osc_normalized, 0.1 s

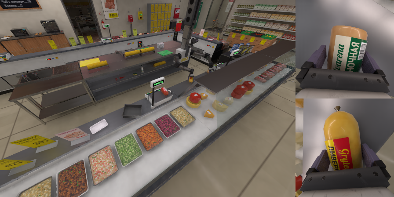R 568 -252 45, 45 -17 -88, -79 -52 -31, 87. L 621 337 51, 43 10 -90, 23 -97 0, 94. Base. Camera 1598 -1945 1257, -60 37 -71, 53 85 0

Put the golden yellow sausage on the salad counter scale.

[0.000, 0.000, 0.000, 0.000, 0.000, 0.000, -0.01, 0.000, 0.000, 0.000, 0.000, 0.000, 0.000, -0.15, 0.000, 0.000, 0.000]
